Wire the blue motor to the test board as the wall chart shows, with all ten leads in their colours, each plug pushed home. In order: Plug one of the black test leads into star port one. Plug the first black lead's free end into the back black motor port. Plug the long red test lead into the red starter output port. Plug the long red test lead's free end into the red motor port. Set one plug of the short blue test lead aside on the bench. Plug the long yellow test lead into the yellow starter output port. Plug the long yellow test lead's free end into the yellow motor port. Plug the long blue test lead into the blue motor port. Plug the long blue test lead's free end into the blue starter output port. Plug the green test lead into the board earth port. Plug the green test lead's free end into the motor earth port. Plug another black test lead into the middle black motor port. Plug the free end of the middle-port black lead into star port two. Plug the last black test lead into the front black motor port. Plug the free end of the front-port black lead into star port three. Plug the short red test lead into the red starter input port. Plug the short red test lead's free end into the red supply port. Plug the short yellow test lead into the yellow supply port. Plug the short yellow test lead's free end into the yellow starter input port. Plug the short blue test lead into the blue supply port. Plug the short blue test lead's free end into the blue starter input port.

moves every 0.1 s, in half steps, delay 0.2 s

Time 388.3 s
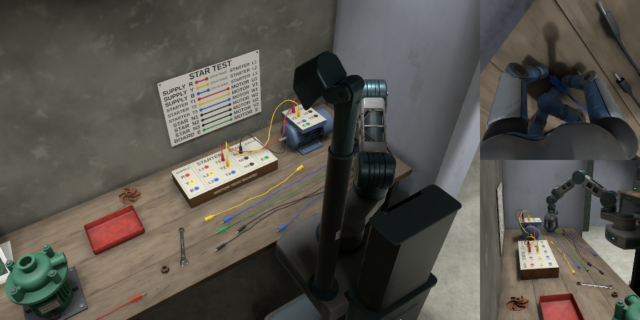C541 R607804607507600505417508444001t500456658i517500657m500477598r488500655e596694549

Rt500507500r515500490
Rt500504500i490500497r514500490
Ri488500495r514500490
Rt500502500i487500493
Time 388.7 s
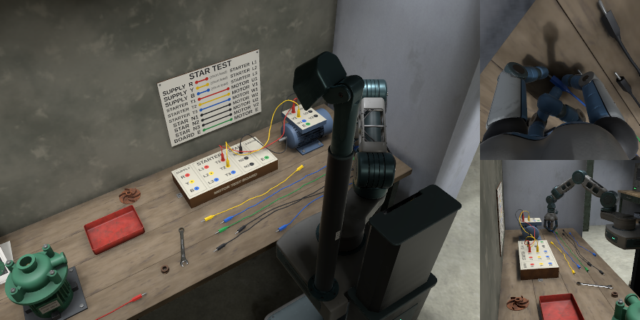C541 R607803607507600505417508444000t500459658i518500659m500477598r493500652e596694549

Rt500502501i488500494
Rt500503501i488500494
Ri487500493
Ri486500493
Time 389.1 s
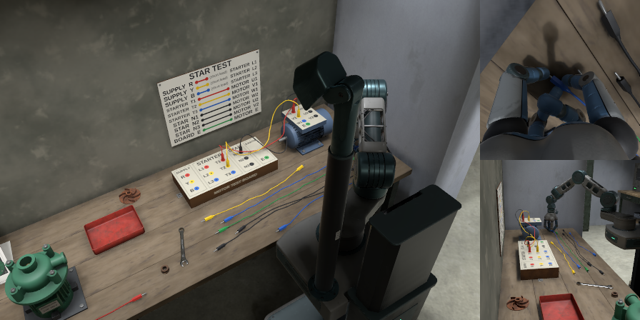C541 R607804607507600504417508444000t500462658i518500659m500477598r494500651e596694549

R503508497t500500499i484500492
R501494498t500499498e506500490
R501474498
R500458500t500499500i496500498
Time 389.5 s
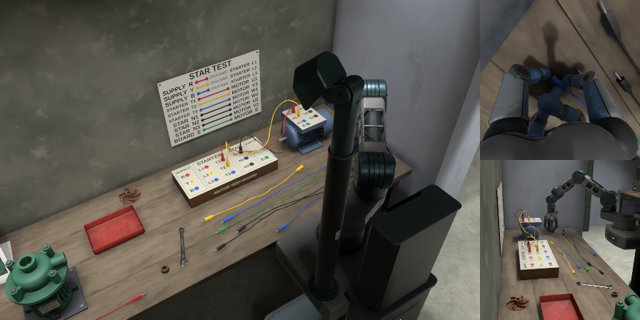C541 R607804607507600504417508444000t500463658i518500659m500477598r494500651e596694549

R497456500499500502500t500499501i493500496
R499470502t500499503i488500495
Rt500499502i484500493r510500493
Rt500500501r511500492
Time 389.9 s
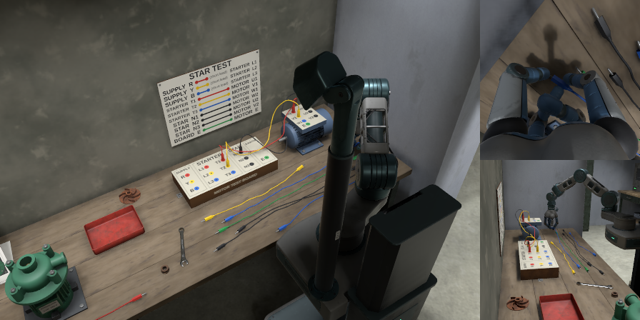C541 R607797607506600504417507444000t500462658i522500660m500477598r498500648e596691546

Rt500501498r511500491
hold
hold
hold
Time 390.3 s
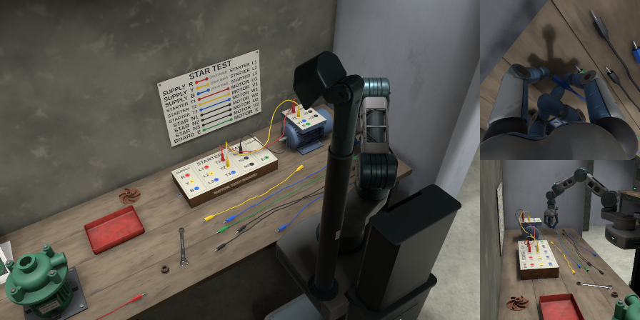C541 R607795607506600504417507444000t500461659i522500660m500477598r499500648e596690545

Rt500511503i489500495r513500489
Rt500510503i484500493
Rt500510503
Rt500510502
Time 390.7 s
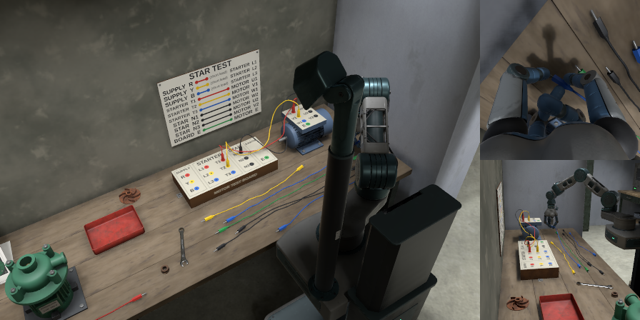C541 R607795607506600504417507444000t500464659i523500660m500477598r500500647e596690545

Rt500513500
Rt500519495
Rt500529486r510500492
hold
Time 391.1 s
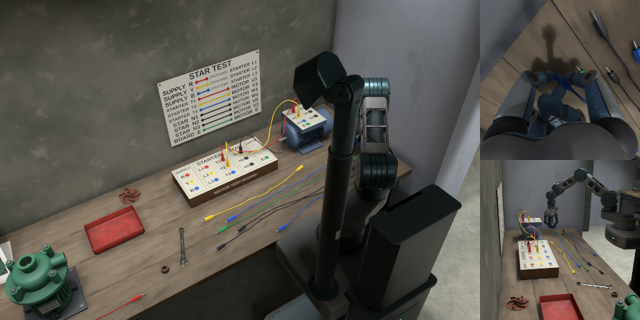C541 R607795607506600504417507444000t500474663i524500660m500477598r502500644e596690545

hold
Rt500493502
Rt500492502
Rr506500496
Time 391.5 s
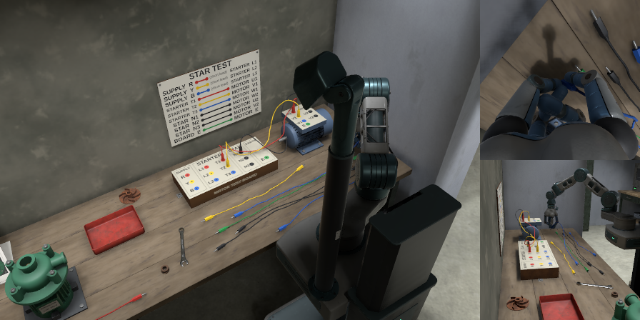C541 R607795607506600504417507444000t500492656i525500661m500477598r506500641e596690545

hold
hold
R500492500502508501500
R500486500505516504500
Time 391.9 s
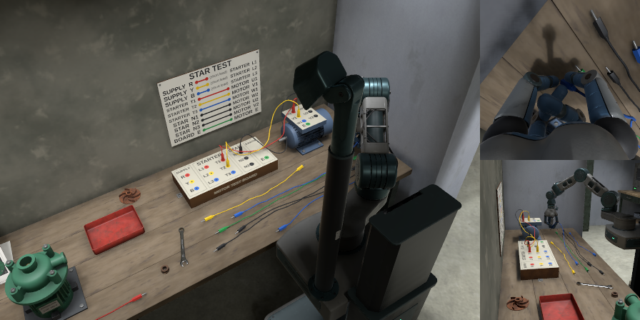C541 R607795607506600504417507444000t500484658i525500661m500477598r505500641e596690545

R500478500506526505500
R498470499506534508500
R491468495508536509500
R487468494508536509500
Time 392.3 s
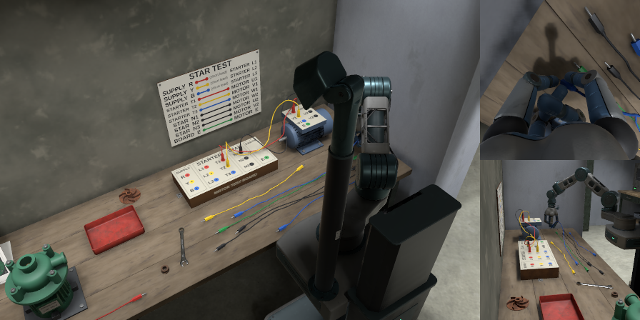C541 R607793607504600506411507454000t500484658i525500661m500477598r505500641e597688544

R477468494507536511500
R472468493505536512500
R471468491505536512500
R471468491505536512500
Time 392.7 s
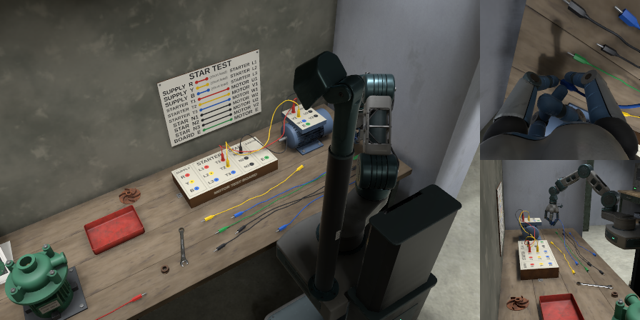C541 R604786606500599511402502480000t500484658i525500661m500477598r505500641e597682538

R468468492505536512500
R468468492504536514500
R471468494503536513500
R470468496501536514500
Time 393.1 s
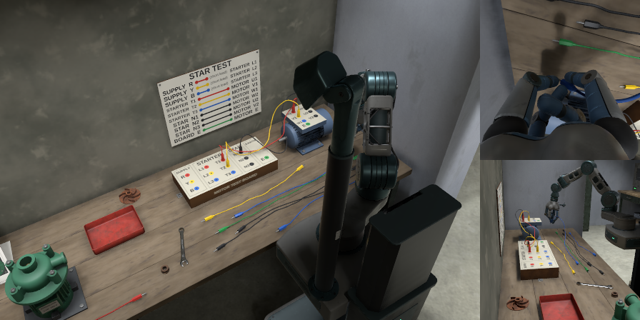C541 R598779605495598516400494507000t500484658i525500661m500477598r505500641e596677533

R469470497503536515500
R470470498503536515500
R472470500503536515500
R469468503503534515500
